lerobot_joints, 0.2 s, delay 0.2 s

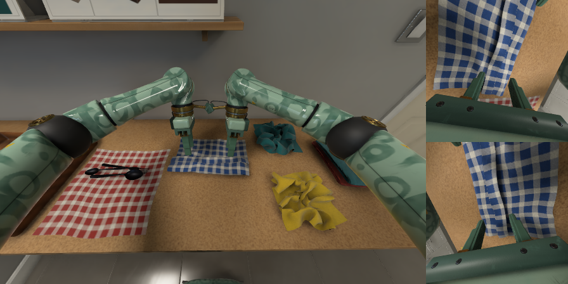R joints 92 15 -77 71 142 -129 15, 529 -60 887, -32 9 -94, 95 -1 -32, 50. L joints 93 18 -78 71 143 -130 13, 534 84 888, -32 -7 -94, -95 0 32, 50. Torso joints 230. Base. Head 0 46. Camera 195 0 1265, 70 0 -72, 0 -100 0
{"right_j1.pos": 92.3, "right_j2.pos": 14.8, "right_j3.pos": -76.7, "right_j4.pos": 70.9, "right_j5.pos": 141.9, "right_j6.pos": -129.1, "right_j7.pos": 15.2, "right_grip.pos": 45, "left_j1.pos": 93.3, "left_j2.pos": 17.6, "left_j3.pos": -78.0, "left_j4.pos": 71.5, "left_j5.pos": 143.3, "left_j6.pos": -130.1, "left_j7.pos": 12.7, "left_grip.pos": 45, "t1.pos": 230.0, "forward.pos": 0.0, "left.pos": 0.0, "turn_left.pos": 0.0, "pan.pos": 0.0, "tilt.pos": 45.8}

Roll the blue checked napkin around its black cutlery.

{"right_j1.pos": 87.5, "right_j2.pos": 20.2, "right_j3.pos": -71.9, "right_j4.pos": 92.4, "right_j5.pos": 124.0, "right_j6.pos": -116.9, "right_j7.pos": 20.2, "right_grip.pos": 54, "left_j1.pos": 87.7, "left_j2.pos": 25.9, "left_j3.pos": -71.8, "left_j4.pos": 94.2, "left_j5.pos": 126.0, "left_j6.pos": -117.9, "left_j7.pos": 16.0, "left_grip.pos": 54, "t1.pos": 229.9, "forward.pos": -0.1, "left.pos": 0.0, "turn_left.pos": 0.0, "pan.pos": 0.1, "tilt.pos": 45.7}
